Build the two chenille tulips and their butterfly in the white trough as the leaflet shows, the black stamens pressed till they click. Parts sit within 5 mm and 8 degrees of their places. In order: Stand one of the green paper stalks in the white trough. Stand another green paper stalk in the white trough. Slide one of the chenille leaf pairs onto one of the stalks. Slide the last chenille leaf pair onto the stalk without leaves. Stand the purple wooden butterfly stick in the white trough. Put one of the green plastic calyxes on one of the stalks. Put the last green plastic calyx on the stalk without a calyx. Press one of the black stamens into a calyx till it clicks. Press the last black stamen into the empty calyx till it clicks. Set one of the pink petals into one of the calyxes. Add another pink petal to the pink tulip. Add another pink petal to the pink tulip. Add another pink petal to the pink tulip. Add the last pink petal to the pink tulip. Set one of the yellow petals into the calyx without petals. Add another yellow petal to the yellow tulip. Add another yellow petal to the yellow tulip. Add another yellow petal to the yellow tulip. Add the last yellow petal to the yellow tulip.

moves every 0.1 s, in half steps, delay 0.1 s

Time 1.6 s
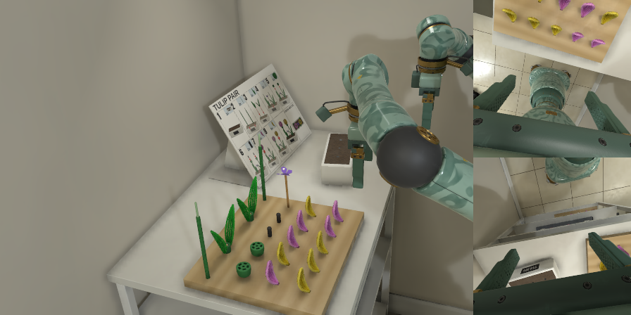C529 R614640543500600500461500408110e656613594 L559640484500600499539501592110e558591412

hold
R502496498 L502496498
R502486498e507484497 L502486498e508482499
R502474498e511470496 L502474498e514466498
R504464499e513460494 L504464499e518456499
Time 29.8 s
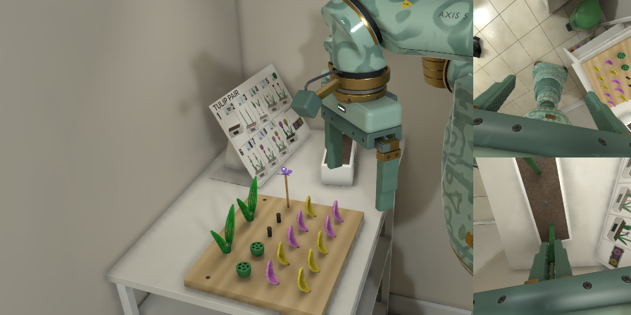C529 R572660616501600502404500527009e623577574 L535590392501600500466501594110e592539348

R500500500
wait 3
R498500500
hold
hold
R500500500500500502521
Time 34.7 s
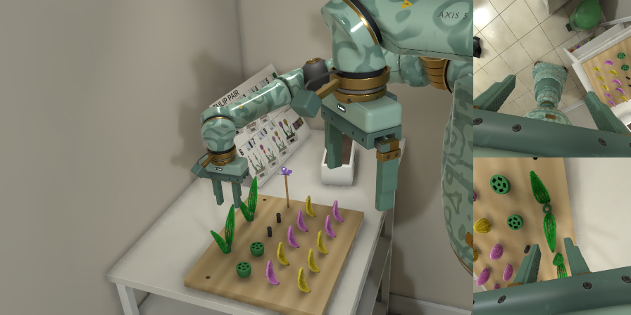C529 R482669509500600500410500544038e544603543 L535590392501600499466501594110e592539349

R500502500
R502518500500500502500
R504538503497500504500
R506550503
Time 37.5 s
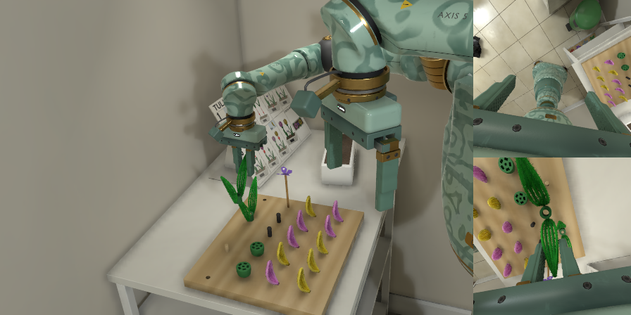C529 R496652521497600500416498554022e557593560 L535590392501600500466501594110e592539349

R575450561498518498500
R576452564498518498500
R578456566500518498500
R578460564500518498500
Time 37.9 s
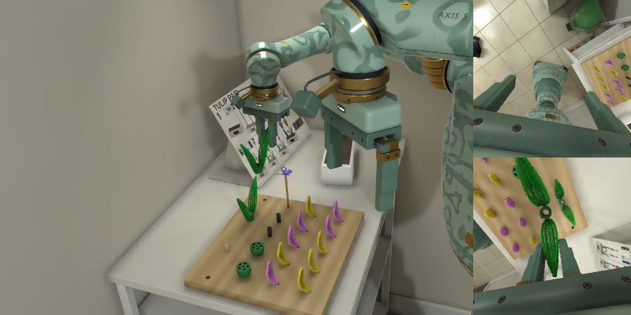C529 R512640534497600500424498564022e575582571 L535590392501600500466501594110e592539348

R580462566500520498500
R580462566500520498500e597462512
R582464567500520498500e599468504
R582468569500520498500e600472499
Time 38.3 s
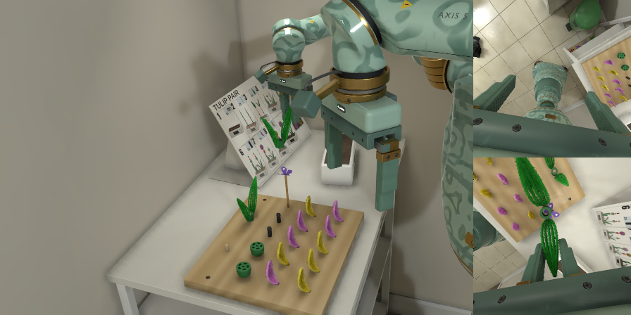C529 R529632548498600501434498575022e596573575 L535590392501600500466501594110e592539348

R582470569500518498500
R582472567498518498500
R582474569498520498500
R584476569500520498500e584482474
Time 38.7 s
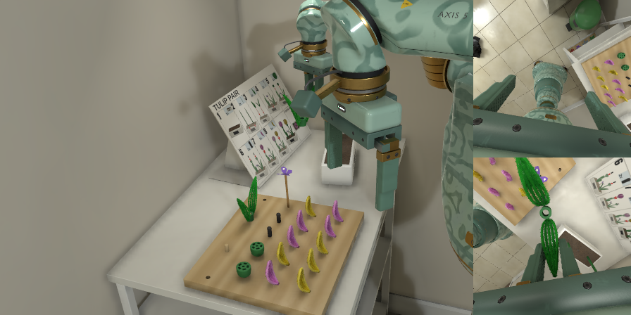C529 R546626563498600500445499583022e618566573 L535590392501600500466501594110e592539348

R584480567500520498500e578488471
R582484567500520498500e568488469
R578490564500520498500e558488471
R569496558500516498500e549496476
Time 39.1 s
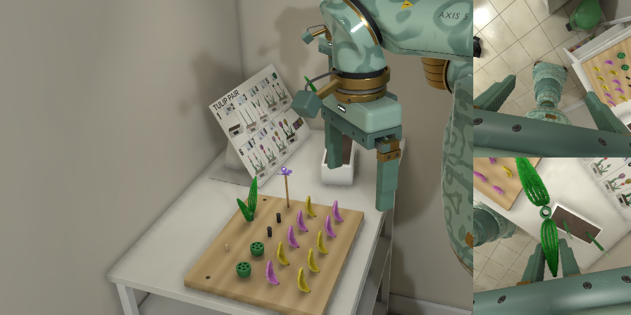C529 R564621578499600500458499591022e635563567 L535590392501600500466501594110e592539349

R550504541500512498500e532520489
R529510523e520538499
R512508512502504498500e512532502
R505504505e504518503
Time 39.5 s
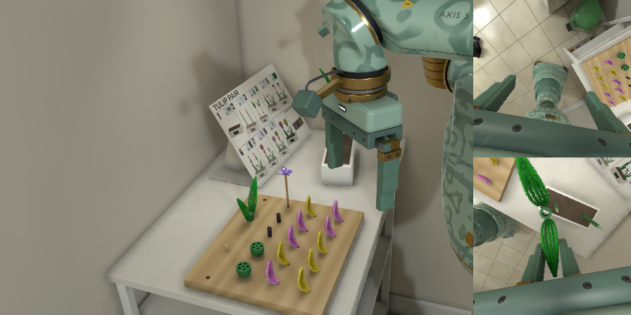C529 R575622587500600500467500594022e643567564 L535590392501600500466501594110e592539348

R502500500500500500500
R500500500
hold
hold
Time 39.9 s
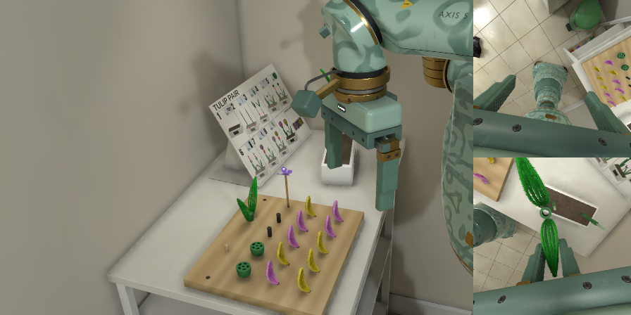C529 R576623588500600501468499595022e644570564 L535590392501600500466501594110e592539348

hold
R498502512
R496506524
R494516521
R498524514
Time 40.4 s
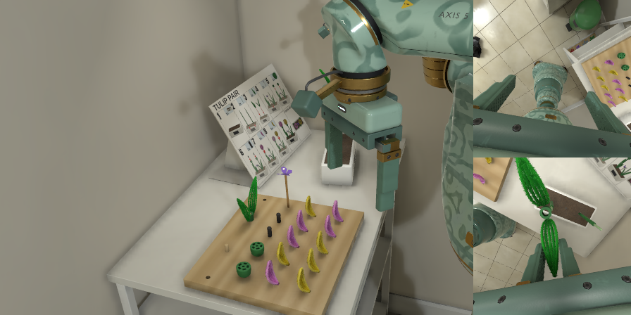C529 R575623590500600501468499595022e643570565 L535590392501600500466501594110e592539348

R499530506
R500530500
R500532500
R502534500e497522504
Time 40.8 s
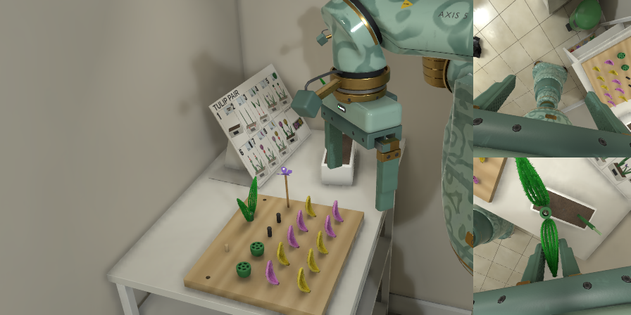C529 R575630592500600501468499595022e642572566 L535590392501600500466501594110e592539348

R502534500e497524504
R500536500e497524504
R500556500e495530505
R500578500e495540505
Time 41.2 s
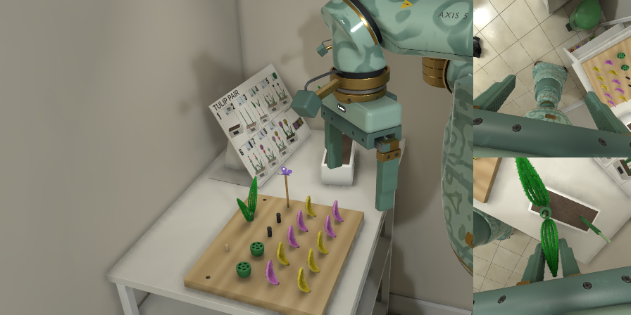C529 R575638592500600500468500595022e642577567 L535590392501600500466501594110e592539349

R500590502502498498500e493546505
R500596502e493550503
R500590502e491544503
R502580502e489542502
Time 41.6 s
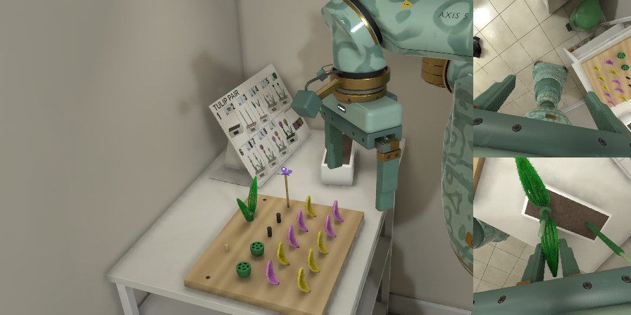C529 R575657593500600501467499594022e640587568 L535590392501600500466501594110e592539348

R502556500
R500534500
R500514500
hold
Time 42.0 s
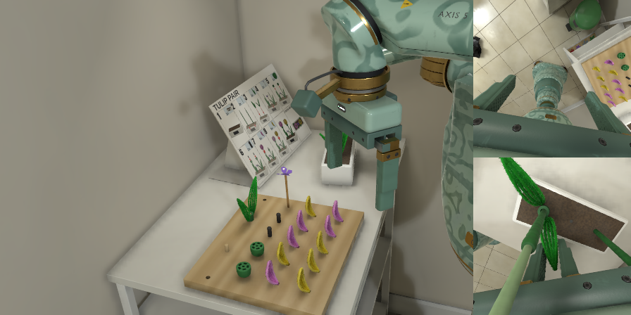C529 R575671593500600501467500594019e638594568 L535590392501600500466501594110e592539348

hold
R500500500500500500512
hold
hold
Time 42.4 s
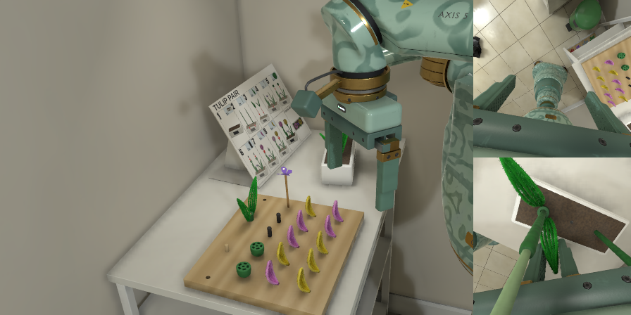C529 R575671593500600501467499594020e638594568 L535590392501600500466501594110e592539348

hold
R500498500500498500500
R500500500500490500500
R498502498500484500500
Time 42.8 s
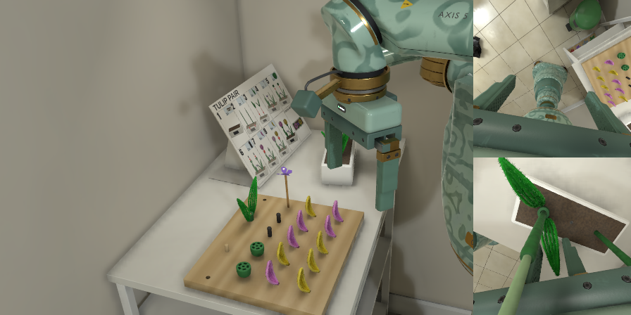C529 R574671593500600501466499594032e638594568 L535590392501600500466501594110e592539348

R496502497500484500500
R496502499500486500500
R500500500
hold
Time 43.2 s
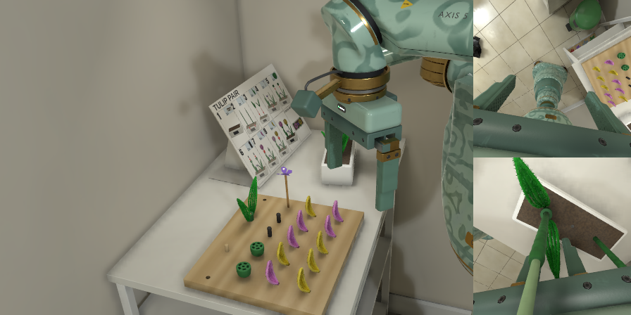C529 R574672592500600501456499590032e637593569 L535590392501600500466501594110e592539348

hold
R500500500500500500489
hold
hold
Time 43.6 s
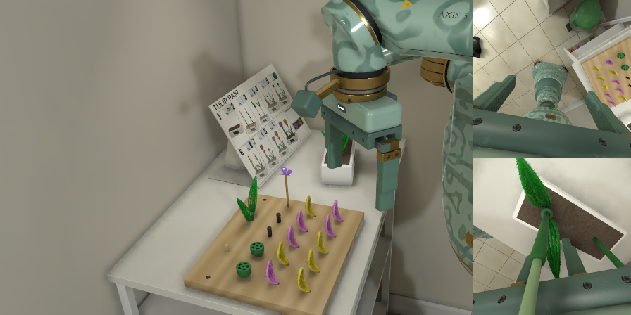C529 R574672592500600501455499589024e637593569 L535590392501600500466501594110e592539348

R500500500500500500495
R500500498500502500500
R502500498500506500500
R503500496500508500500
R503498496500512500500
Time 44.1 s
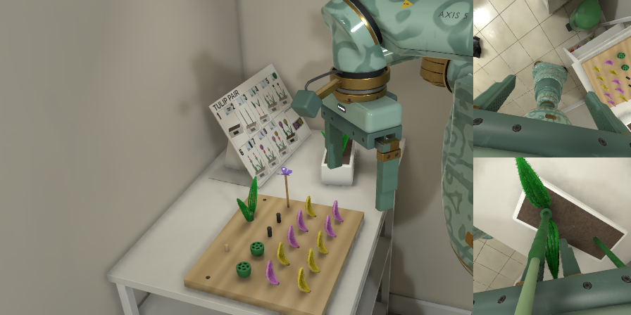C529 R574672592500600501457499590023e637593569 L535590392501600500466501594110e592539348

R503498494500512500500
R503500494500512500500
R501500496500510500500
hold
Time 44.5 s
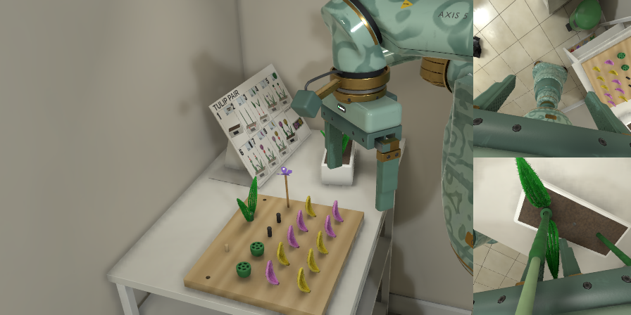C529 R574672591500600501465499594023e638593568 L535590392501600500466501594110e592539348

hold
hold
hold
R500500500500500500517
